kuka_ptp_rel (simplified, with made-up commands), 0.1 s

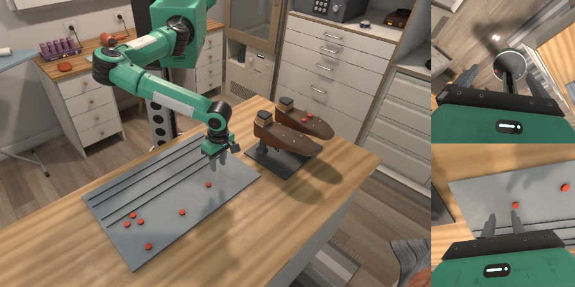R joints 68 110 -85 101 -85 74 29, 298 -701 98, 0 0 -100, -63 -78 0, 34. L joints 121 45 -89 119 -59 100 -104, 416 184 371, 0 0 -100, 0 -100 0, 110. Torso joints 634. Base. Camera 376 -1391 797, -9 75 -65, 99 12 0

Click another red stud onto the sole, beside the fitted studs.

R: PTP_REL {A1 -0.53, A2 0.30, A3 -1.92, A4 -0.78, A5 0.27, A6 -2.31, A7 -1.37}
